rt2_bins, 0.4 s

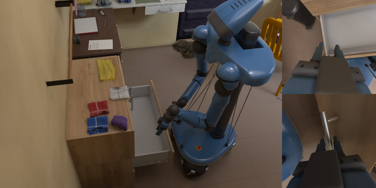R 310 -130 371, 57 0 -82, 82 -1 57, 30. L 461 186 644, 41 0 -91, -31 -94 -14, 40. Base. Camera 794 1260 2124, -13 -70 -71, -98 18 1

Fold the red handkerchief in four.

0 119 128 139 128 128 128 174 128 128 128 128 128 128 146 128 128 128
